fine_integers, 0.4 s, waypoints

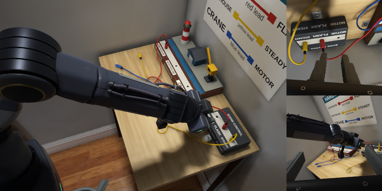R 366 -108 1135, 66 75 -7, 69 -64 -34, 110. L 663 92 932, 68 9 -73, 11 97 22, 25. Camera 363 -184 1545, 18 55 -81, 94 -34 -2
36570,-10801,113542,-18035,-4660,-14332,11000,66332,9215,93247,2368,23871,2109,2534

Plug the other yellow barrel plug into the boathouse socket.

36647,-10792,113532,-18045,-4666,-14343,11000,62855,21547,94834,7837,24650,7199,2534
